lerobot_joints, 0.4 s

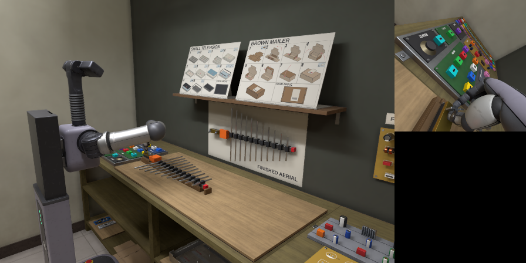R joints 105 35 77 107 -72 -45 -16, 440 65 83, 4 1 -100, 14 99 2, 1, tips 11 30 104, 13 50 106, 5 38 53, -8 36 47. Torso joints 681. Base. Camera -316 -1390 572, 61 76 -22, 78 -62 0
{"j1.pos": 104.7, "j2.pos": 35.1, "j3.pos": 77.4, "j4.pos": 107.5, "j5.pos": -71.8, "j6.pos": -45.4, "j7.pos": -16.0, "grip.pos": 1, "thumb_x.pos": 11.5, "thumb_y.pos": 30.4, "thumb_z.pos": 104.3, "index_x.pos": 13.1, "index_y.pos": 50.1, "index_z.pos": 105.6, "middle_x.pos": 5.5, "middle_y.pos": 37.9, "middle_z.pos": 52.7, "ring_x.pos": -8.3, "ring_y.pos": 36.5, "ring_z.pos": 46.7, "t1.pos": 681.2, "forward.pos": 0.0, "left.pos": 0.0, "turn_left.pos": 0.0}

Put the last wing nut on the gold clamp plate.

{"j1.pos": 127.8, "j2.pos": 26.0, "j3.pos": 55.9, "j4.pos": 120.3, "j5.pos": -105.5, "j6.pos": -36.9, "j7.pos": 63.0, "grip.pos": 1, "thumb_x.pos": 13.9, "thumb_y.pos": 41.6, "thumb_z.pos": 100.6, "index_x.pos": 15.0, "index_y.pos": 40.2, "index_z.pos": 102.0, "middle_x.pos": 5.5, "middle_y.pos": 37.9, "middle_z.pos": 52.6, "ring_x.pos": -8.3, "ring_y.pos": 36.6, "ring_z.pos": 46.7, "t1.pos": 681.4, "forward.pos": 0.1, "left.pos": 0.0, "turn_left.pos": 0.0}
